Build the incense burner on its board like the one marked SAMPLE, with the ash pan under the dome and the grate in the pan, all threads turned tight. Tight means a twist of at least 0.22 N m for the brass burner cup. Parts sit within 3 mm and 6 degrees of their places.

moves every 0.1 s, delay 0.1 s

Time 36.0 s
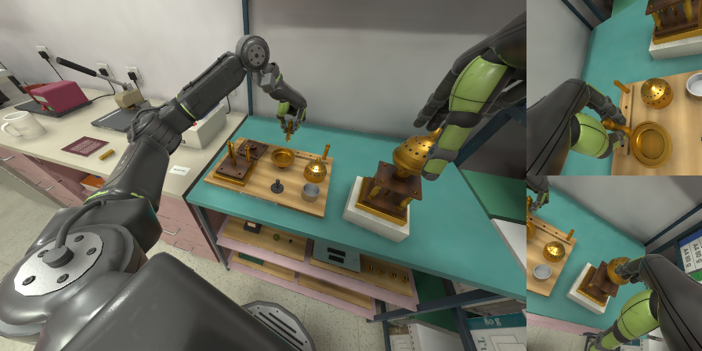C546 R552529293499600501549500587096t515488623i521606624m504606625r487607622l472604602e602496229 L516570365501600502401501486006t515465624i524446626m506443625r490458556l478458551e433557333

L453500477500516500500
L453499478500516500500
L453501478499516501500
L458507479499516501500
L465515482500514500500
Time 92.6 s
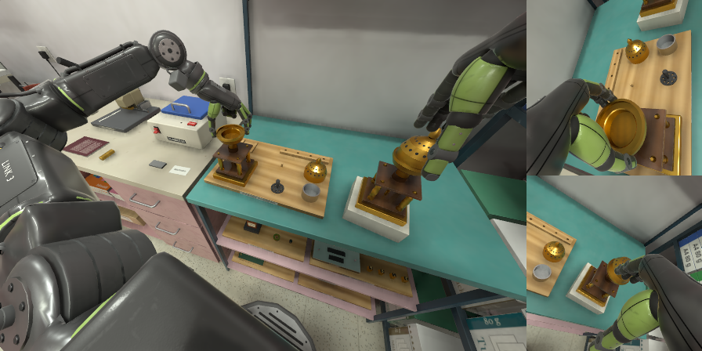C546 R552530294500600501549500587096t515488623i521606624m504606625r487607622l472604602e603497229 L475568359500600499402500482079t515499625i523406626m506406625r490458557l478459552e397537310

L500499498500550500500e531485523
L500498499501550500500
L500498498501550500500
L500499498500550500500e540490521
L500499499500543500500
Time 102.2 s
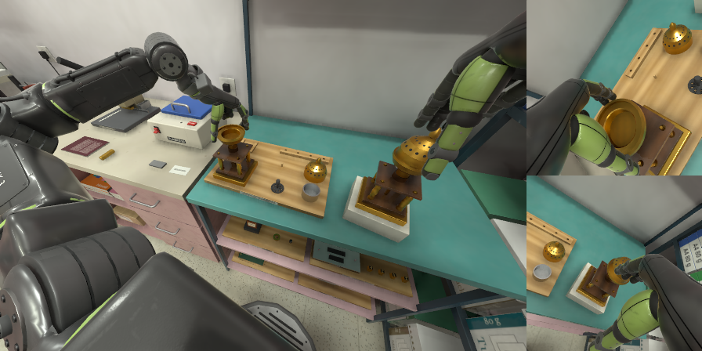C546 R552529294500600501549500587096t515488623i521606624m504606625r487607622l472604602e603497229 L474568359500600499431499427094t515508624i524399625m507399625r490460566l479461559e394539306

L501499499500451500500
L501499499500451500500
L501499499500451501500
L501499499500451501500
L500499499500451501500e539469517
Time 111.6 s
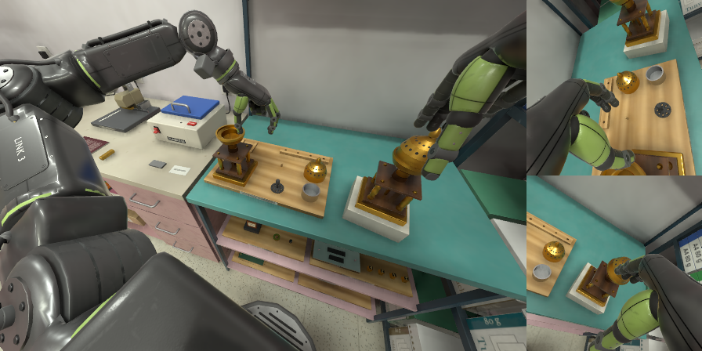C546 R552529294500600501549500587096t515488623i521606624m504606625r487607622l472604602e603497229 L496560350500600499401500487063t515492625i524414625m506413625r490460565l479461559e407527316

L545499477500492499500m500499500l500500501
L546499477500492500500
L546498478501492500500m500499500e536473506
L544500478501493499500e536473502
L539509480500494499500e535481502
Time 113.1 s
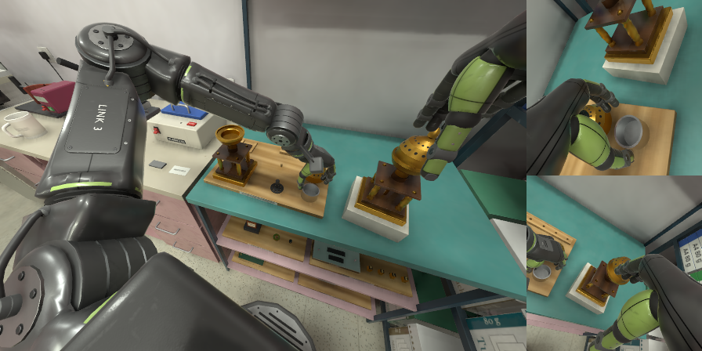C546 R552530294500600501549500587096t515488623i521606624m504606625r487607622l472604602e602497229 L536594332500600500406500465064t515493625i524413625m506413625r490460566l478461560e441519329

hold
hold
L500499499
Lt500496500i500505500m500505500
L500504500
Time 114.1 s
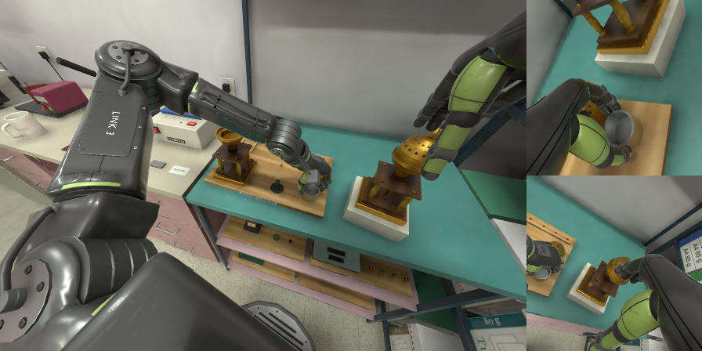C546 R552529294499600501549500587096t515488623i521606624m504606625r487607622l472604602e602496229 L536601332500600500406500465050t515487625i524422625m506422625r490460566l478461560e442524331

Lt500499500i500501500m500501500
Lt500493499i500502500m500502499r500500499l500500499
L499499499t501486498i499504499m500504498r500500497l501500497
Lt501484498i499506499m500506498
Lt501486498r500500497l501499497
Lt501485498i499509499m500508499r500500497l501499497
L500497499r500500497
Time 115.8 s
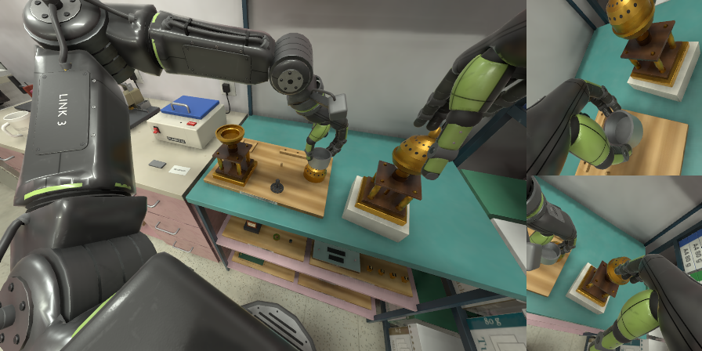C546 R552529294499600501549500587096t515488623i521606624m504606625r487607622l472604602e602496229 L535563332500600500409500459046t515485624i524424625m507424626r490459557l478459552e436509322

L461481516500485500500e469501489
L454492520501483500500e464507489
L451498521501483500500e463512489
L451499521500483500500e465515489
L452499521500482501500
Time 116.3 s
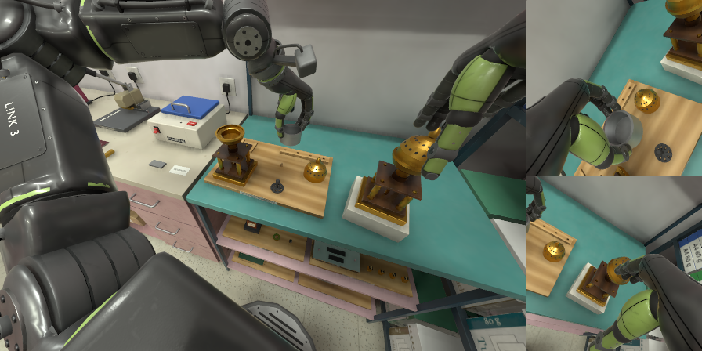C546 R552529294499600501549500587096t515488623i521606624m504606625r487607622l472604602e602497229 L513554342501600500423501436046t515485624i524424625m507424626r490458556l478458551e419511316

L452499521500482501500e471525493
L452499521501483501500
L452500521501483501500
L456499519500484501500
L462501516500485501500
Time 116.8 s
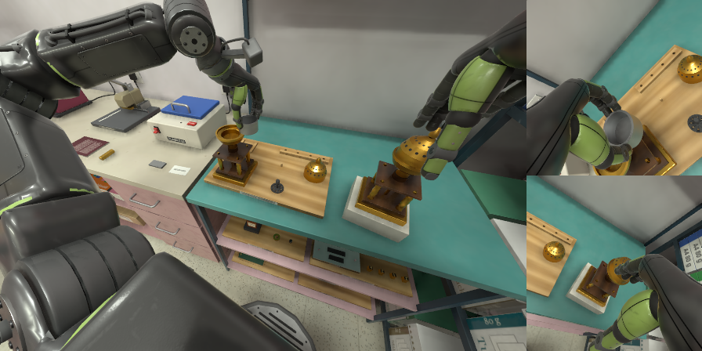C546 R552529294499600501549500587096t515488623i521606624m504606625r487607622l472604602e603497229 L486555354500600500449500414046t515485624i524424625m507424626r490458556l478458551e402524310

L477506510501488501500
L491510504501491501500
L498507501
hold
hold
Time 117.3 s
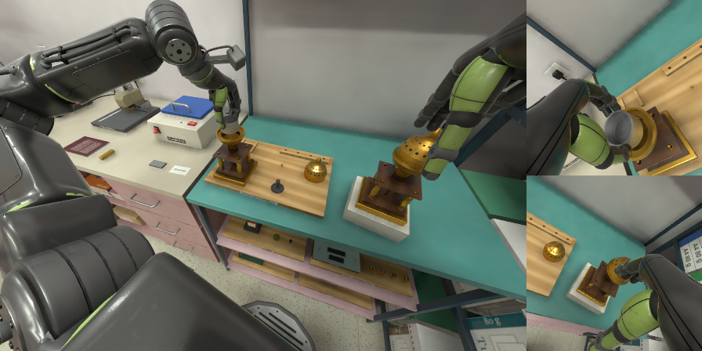C546 R552529294500600501549500587096t515488623i521606624m504606625r487607622l472604602e603497229 L475558359500600500466500406046t515485624i524424625m507424626r490458556l478458551e398530308

hold
L500502499
L501505499
L501507499
L501507499
L500506498
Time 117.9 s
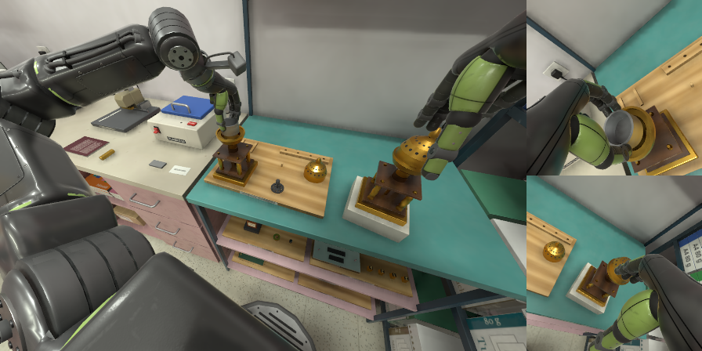C546 R552529294500600501549500587096t515488623i521606624m504606625r487607622l472604602e603497229 L475561359499600500466500406046t515485624i524424625m507424626r490458556l478458551e397531309

L500506498
L500508499
L500508499
L501505498
hold
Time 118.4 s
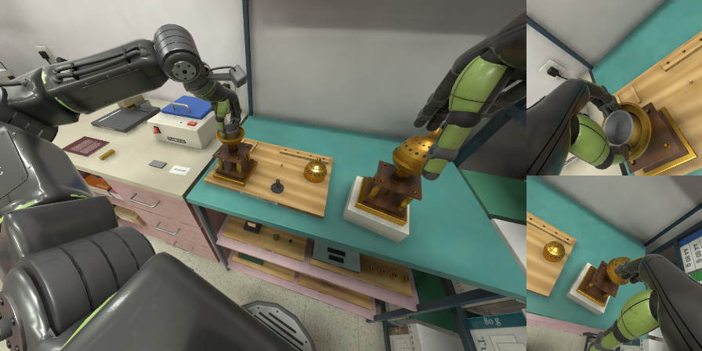C546 R552529294500600501549500587096t515488623i521606624m504606625r487607622l472604602e603497229 L474565359499600500466500406046t515485624i524424625m507424626r490458556l478458551e397533308

hold
L501499499t500489498i500506499m500506498r500499500
L500498499t500496500i500502500m500502500
L500497499t500501500i500499500m500499500r500501500
L500495499t500503500i500496500m500496500r500501500
L501490499t500504500i500495500m500495500
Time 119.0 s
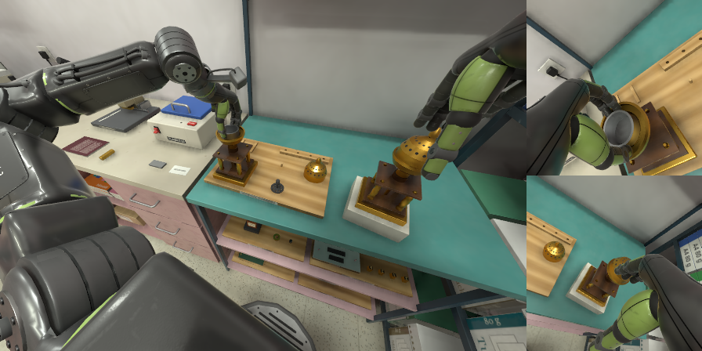C546 R552529294500600501549500587096t515488623i521606624m504606625r487607622l472604602e603497229 L475566359499600500466500406049t515487624i524423625m507424626r490458556l478458551e397533308

L501485499t500506500i500493500m500492500r500500503l500501504
L501484498t500503500m500494500r500501504l500501503
L500485498m500497500r500501507l501502506
L500490499t500499500l500501503
Lr500500504l500500503
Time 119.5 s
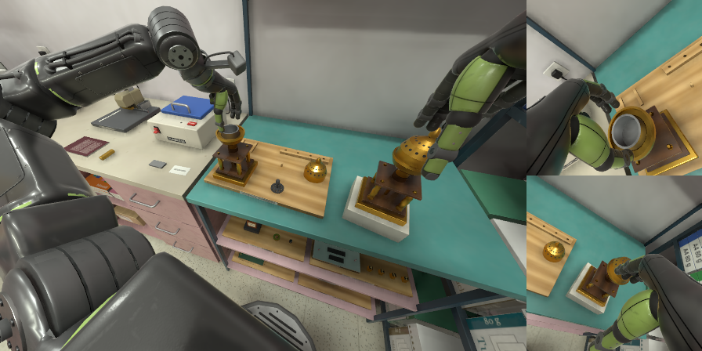C546 R552529294500600501549500587096t515488623i521606624m504606625r487607622l472604602e603497229 L475559359499600500466500406062t515492624i524415625m507415626r490459561l478460555e398531309

Ll500500502
Lr500500502
L502499498t500494500i500506500m500506500l501501502
L510499493t500488500i500512500m500512500
L520499487t500488500i500512500m500512500
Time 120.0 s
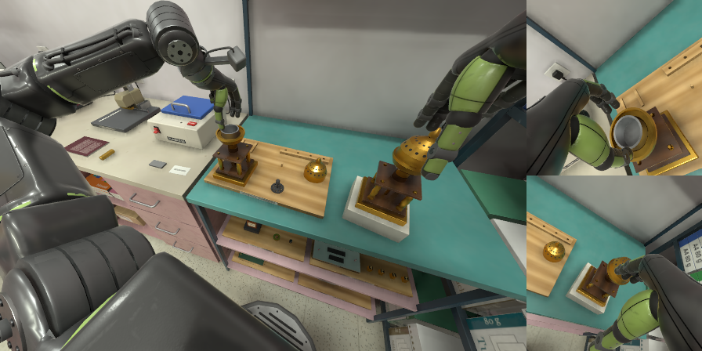C546 R552529294500600501549500587096t515488623i521606624m504606625r487607622l472604602e603497229 L475558359499600500466500406055t515488624i524419625m507419626r490459566l479461559e398530309

L531498481t500489500i500512500m500513500
L539498477t500491500i500506500m500506500
L544498473t500498500i500505500m500505500e530471511
L546500472t500497500i500503500e535469510
L545504473500500499500t501498499m500503499e537473510
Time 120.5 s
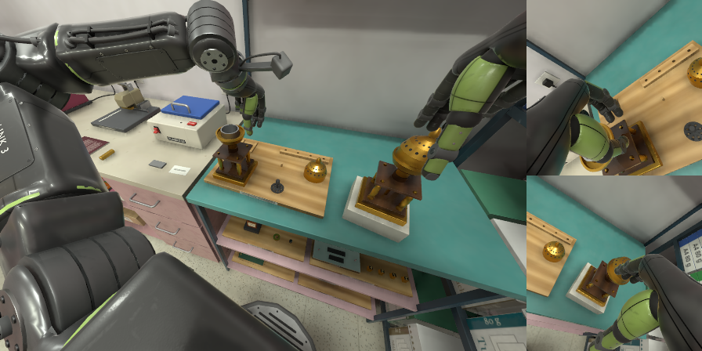C546 R552529294500600501549500587096t515488623i521606624m504606625r487607622l472604602e603497229 L495558348499600501466500406027t515475624i524433626m507433626r490459566l479461560e409519314

L540511476t501492498i499504499m500505498r500500498l500499498e536480510
L527524483t500499500i499500500m499500500r500501500l500499500e527493510
L513537491i500499500m500498501r500500501e516505511
L504542496r500500501l500500501e508512511
L500543499m500499500e506515511
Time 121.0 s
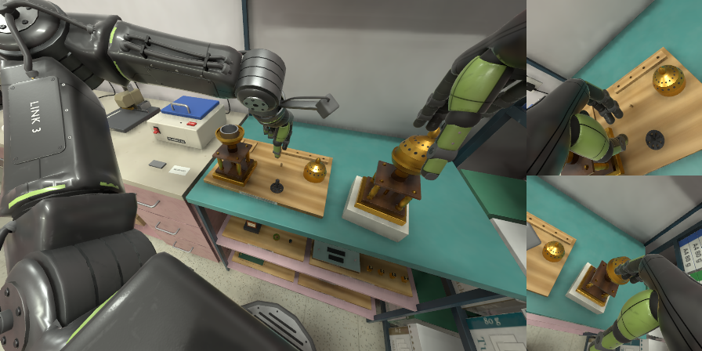C546 R552529294500600501549500587096t515488623i521606624m504606625r487607622l472604602e602497230 L510571339499600500467500406023t515472624i523434625m506434625r490460566l479460559e425511320

L499542499e506516511
L500539498e507516511
L500532499e506513509
L500523499
L500511499
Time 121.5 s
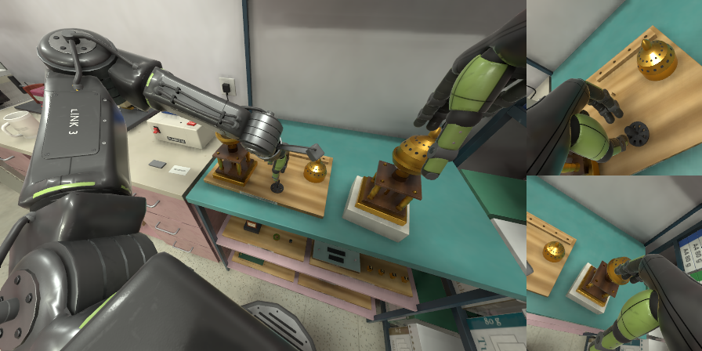C546 R552529294500600501549500587096t515488623i521606624m504606625r487607622l472604602e602496229 L510592339500600500467500406023t515472624i524434625m506434625r490460566l479460560e429519326

hold
hold
hold
hold
L500504499t500495500i500505500m500505500
L501509499
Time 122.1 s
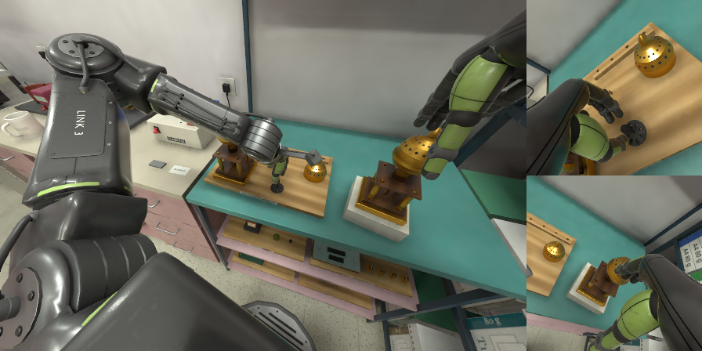C546 R552529294500600501549500587096t515488623i521606624m504606625r487607622l472604602e602496229 L510595339500600500467500406023t515472624i524434625m506434625r490460566l479460560e430521327

L501510499t500495500i500505500m500505500
L500508499t500496500i500505500m500505500
L500505499t500496500i500505500m500505500
L500501499t500496500i500505500m500505500
Lt499500500i500506500m500505500
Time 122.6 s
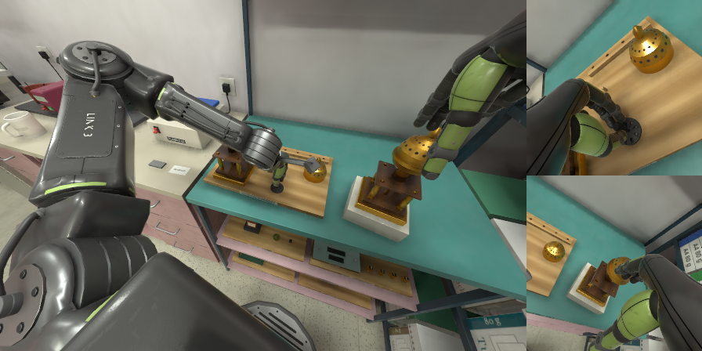C546 R552529294500600501549500587096t515488623i521606624m504606625r487607622l472604602e602496229 L510599339500600500467500406008t515465624i524443626m506443626r490460566l479460560e431523328

Lt500499500i500503500m500501500
Lt500494498i499502498m500502498r500500499
Lt501489496i499502498m500503497r500500497l500500498
Lt502486496i499504498m500505498l501500497
Lt501489497m500505498r500500497
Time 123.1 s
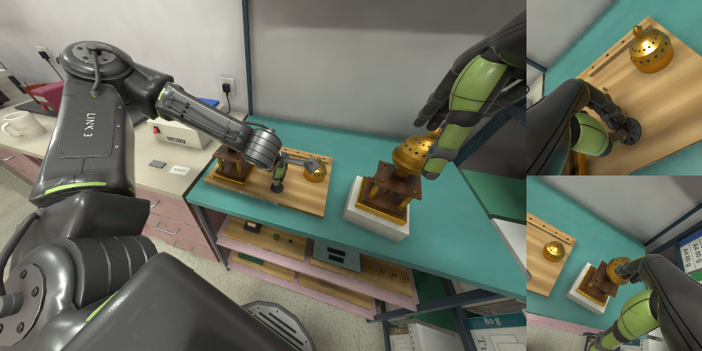C546 R552529294500600501549500587096t515488623i521606624m504606625r487607622l472604602e602496229 L510599339500600500467500406005t515464624i524444625m506444625r490460564l478460558e431523328

Li498506498r500500497l501499498
L500497499m499506497r500500497l500500498
L500489499r500500497l500500498
L500479499
L500467499i499506498m500505498r500499497l500499498e492484491
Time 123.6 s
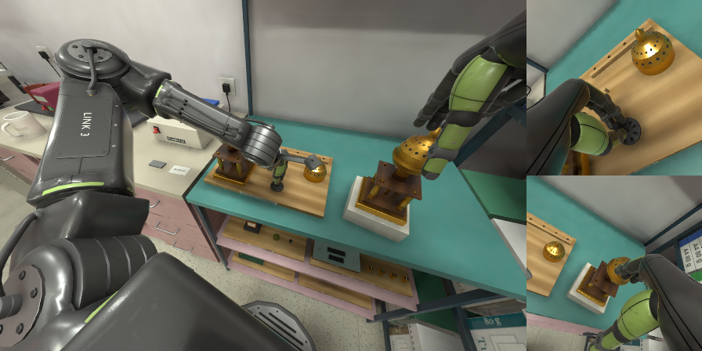C546 R552529294500600500549500587096t515488623i521606624m504606625r487607622l472604602e602496229 L510596339500600500467500406004t515463624i523444625m506444625r490460560l479460555e431523328

L500458499e491482489
L500452499e491481487
L500450499r499499498l500499498e492480486
L500448499
L499448499
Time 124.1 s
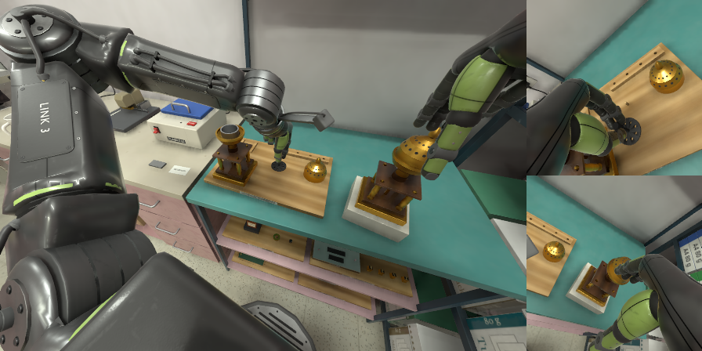C546 R552529294500600501549500587096t515488623i521606624m504606625r487607622l472604602e602497229 L510572339500600500467500406004t515463624i524444625m506444625r490459557l478459552e426513321

L492451503r500498499
L483456507
L470470513e473506488
L460485519501500500500e465517489
L455495521e464526491
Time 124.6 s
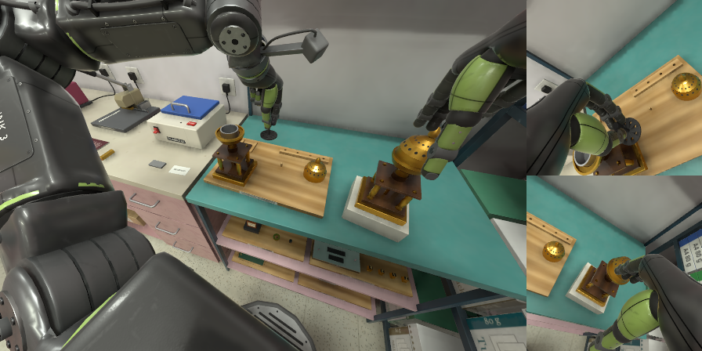C546 R552529294499600501549500587096t515488623i521606624m504606625r487607622l472604602e602496229 L500551344500600500466500406004t515463624i524444625m506444625r490457556l478458551e417510315

L455498521e466528490
L458499520501500500500
L464501517
L477506510501499501500
L489510504
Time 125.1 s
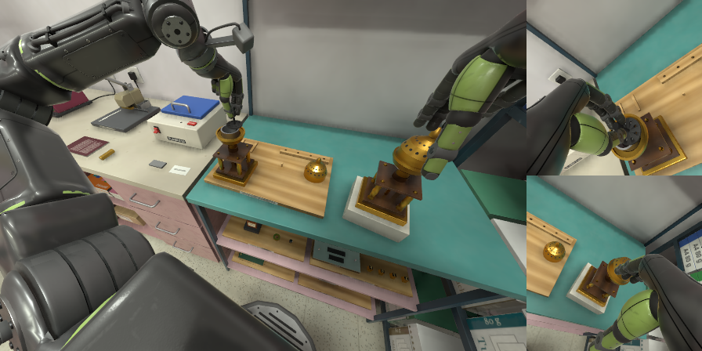C546 R552529294500600501549500587096t515488623i521606624m504606625r487607622l472604602e603497229 L478551355501600502466502406004t515463624i524444625m506444625r490457556l478458551e401525309

L497507501501500501500
hold
hold
hold
L497500504499500499500
L495500508
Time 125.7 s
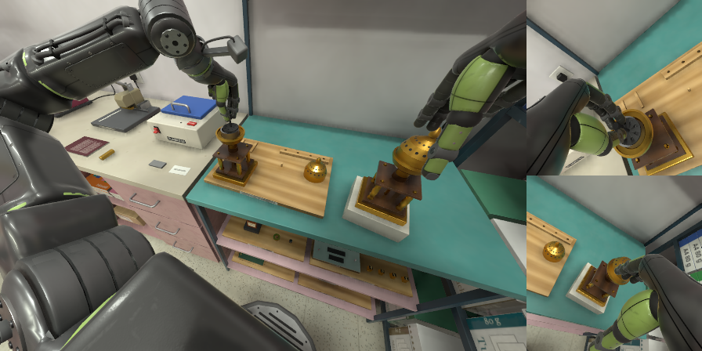C546 R552529294500600501549500587096t515488623i521606624m504606625r487607622l472604602e603497229 L476554356500600503467502406004t515463624i524444625m506444625r490457556l478458551e398529309

L496501506499500499500
L499501501
L501502498
L501504498
L501506499
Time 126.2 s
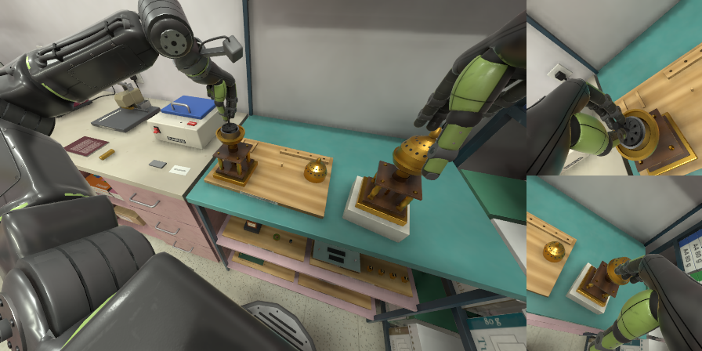C546 R552529294500600501549500587096t515488623i521606624m504606625r487607622l472604602e603497229 L475555359501600501467501406004t515463624i524444625m506444625r490457556l478458551e398530309

L501508499
L500510498
L500511498t499490496
L500510499
L501507499
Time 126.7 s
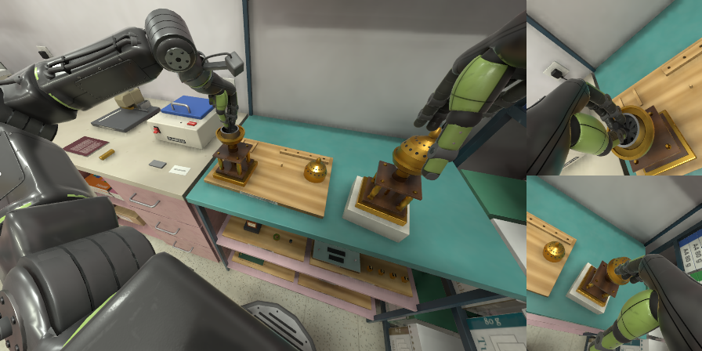C546 R552529294500600501549500587096t515488623i521606624m504606625r487607622l472604602e603497229 L474561359501600501467501406004t515463624i524444625m506444625r490457556l478458551e397533308

L501503498
hold
L500499499
hold
Lt500492498i499504499m500504498
Lt500497499i500501499m500501499
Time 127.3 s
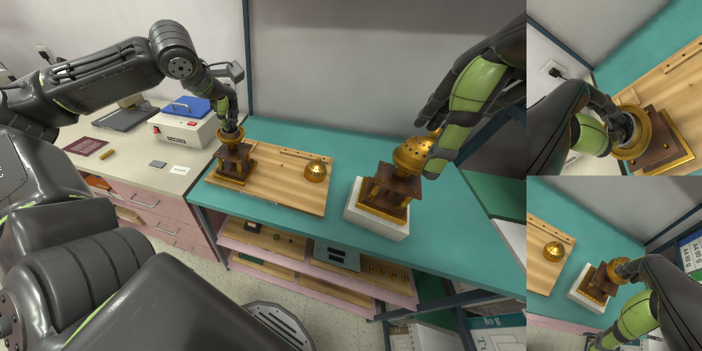C546 R552529294500600501549500587096t515488623i521606624m504606625r487607622l472604602e603497229 L474563359501600501467502406004t514464624i524445625m506444625r490457556l478458551e396534308

L501498499t500501500i500499500m500499500
Lt500503500i500497500m500497500
L500495499t500505500i500495500m500495500
L501487498t500511500i500487500m500487500r500502504l501502502
L504480498500501500500t500508500i500490500m500490500l500501503e504487500
L517481497500502501500m500494500r500502507l500502506
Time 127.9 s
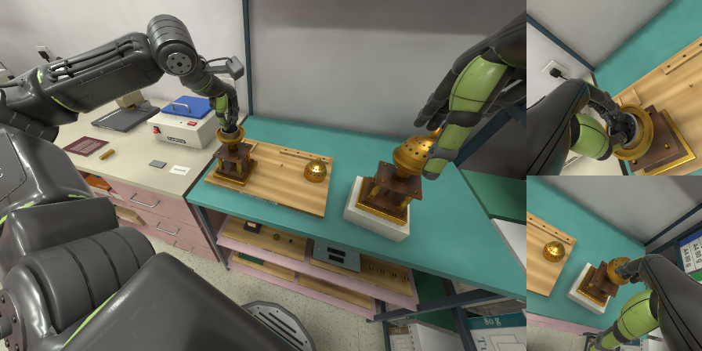C546 R552529294500600501549500587096t515488623i521606624m504606625r487607622l472604602e603497229 L475561359501600501467501406018t514470624i524438625m506437625r490457557l478459552e397533309

L531484497500503501500t501501500r500500504
L543491496500503500500r500500502l500500503
L549497496500503500500r500500502l501500502
L550499496500503500500e537474514
L550499495500503500500r500500502e539475512
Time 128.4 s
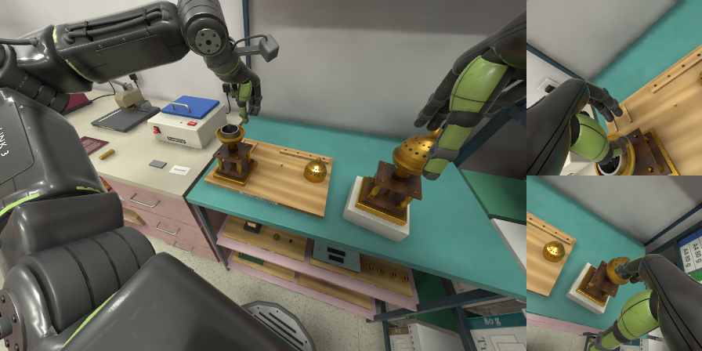C546 R552529294500600501549500587096t515488623i521606624m504606625r487607622l472604602e603497229 L492554358500600500462501408029t515475624i524432625m506431625r490459563l478460558e410519315

L550499495500503500500r500500502l500500501e541480512
L550499495500503500500e542484511
L550498495501503499500r500501501e543487509
L550499495501504499500e544489507
L549501495500504500500
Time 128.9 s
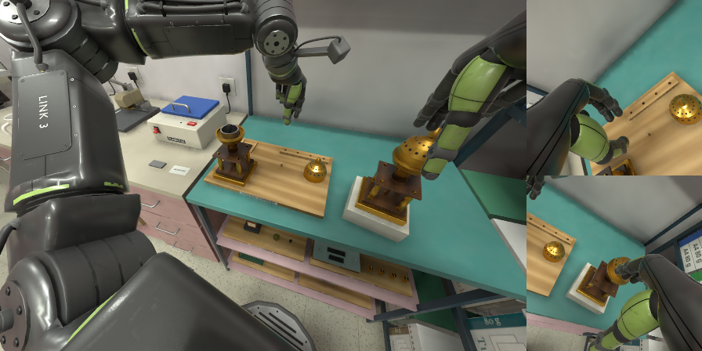C546 R552529294500600501549500587096t515488623i521606624m504606625r487607622l472604602e602496229 L520555356500600500457500410029t515475624i524432625m506431625r490459566l479461560e433508321

L547505495500503500500
L538516496500502499500
L526527497501502499500
L512535498e513510506
L503538498e507511506
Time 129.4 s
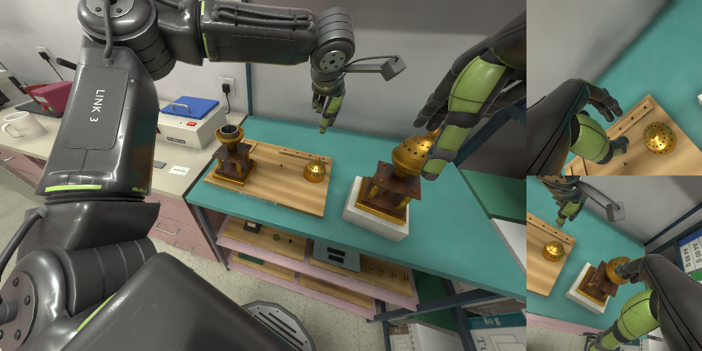C546 R552530294499600501549500587096t515488623i521606624m504606625r487607622l472604602e602496229 L542562355500600500452500412029t515475624i524432625m506431625r490460566l479461560e453509325

L500538499e504513507
L499535500500501500500e504514508
L499528499e503512506
L500520499e502509504
L500510499
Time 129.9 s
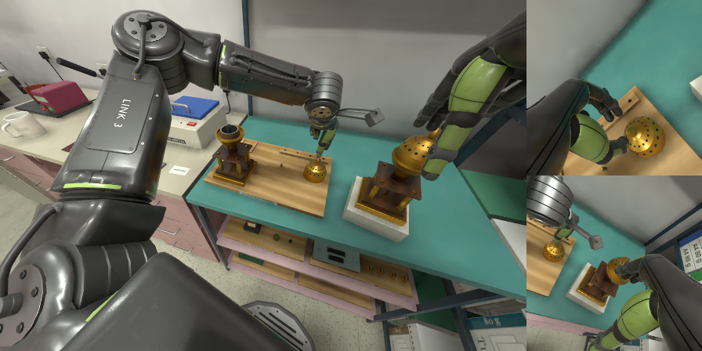C546 R552529293500600501549500587096t515488623i521606624m504606625r487607622l472604602e602496229 L544582354500600500451500413029t515475624i524432625m506431625r490460566l479461560e457515328

hold
hold
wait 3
L499498500
hold
hold
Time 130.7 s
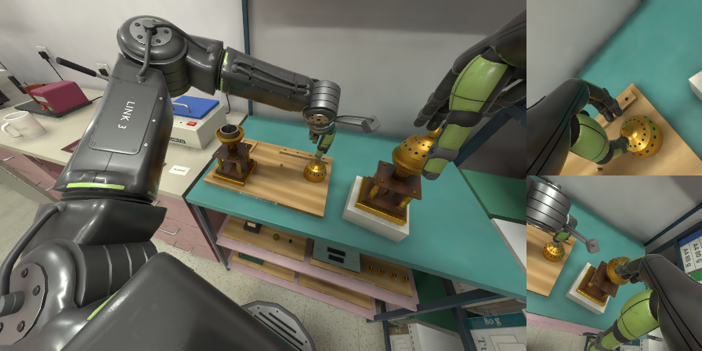C546 R552529293499600501549500587096t515488623i521606624m504606625r487607622l472604602e602496229 L544584354500600500451500413029t515475624i524432625m506431625r490460566l479461560e457516329

L499499499
hold
L499501499t500496500i500505500m500505500
L499505498
L500508498t500496500i500505500m500505500
L500508499t500497500i500505500m500505500
L500508499t500497500i500505500m500505500
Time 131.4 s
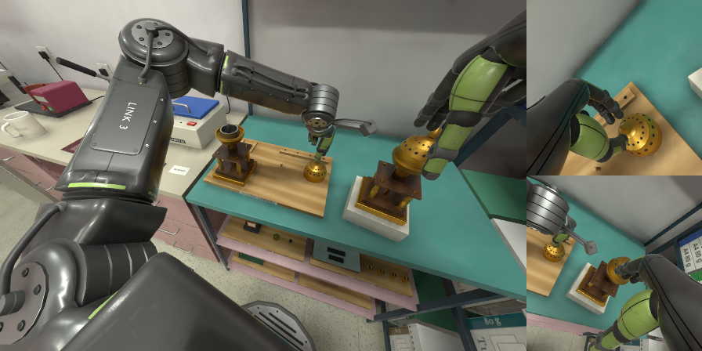C546 R552529293499600501549500587096t515488623i521606624m504606625r487607622l472604602e602496229 L543587354500600500451500413020t515471624i524436625m506436625r490460566l479461560e457517329

L499508499t500497500i500505500m500505500
L499505499t500497500i500505500m500505500
Lt500496500i500501500m501500500
Li500499500m500499500
Lt500496499i499504499m500503499
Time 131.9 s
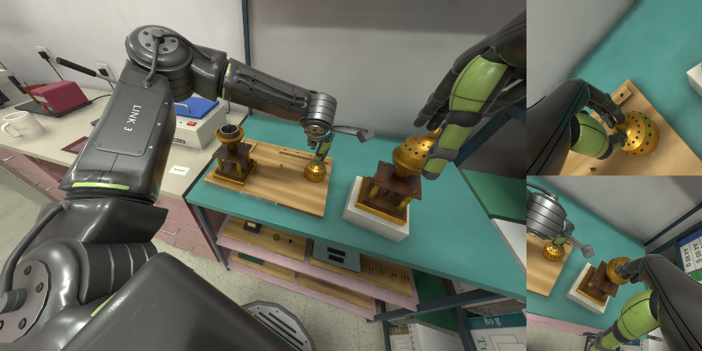C546 R552529293499600501549500587096t515488623i521606624m504606625r487607622l472604602e602496229 L543590354500600500451500413010t516467624i524442626m506442626r490460566l479461560e457519330

Lt500490497i498510497m499509497r500499498l500500498
Lt501483493i497513495m499512494r500500497l501500497
Lt502481493m499510495r500500497
L500499499t502480493i498512496m500510496r500500497l501499497
Lm500509496r500500497
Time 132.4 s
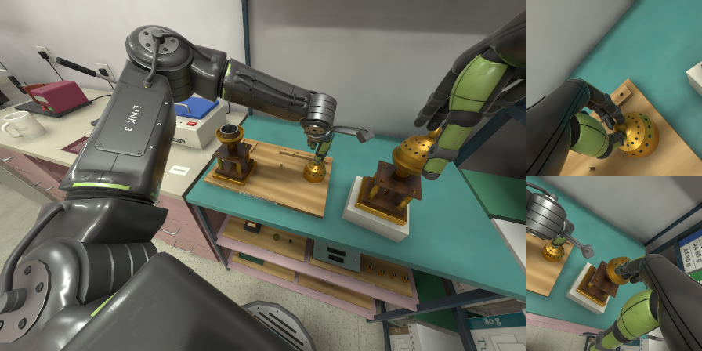C546 R552529293499600501549500587096t515488623i521606624m504606625r487607622l472604602e602496229 L543590354500600500451500413007t515466624i523444625m506444625r490460563l479461557e457519330

Lt502480492r500500497l500500498
Lr500500497l500500498
hold
Lr500499497l500499498
hold
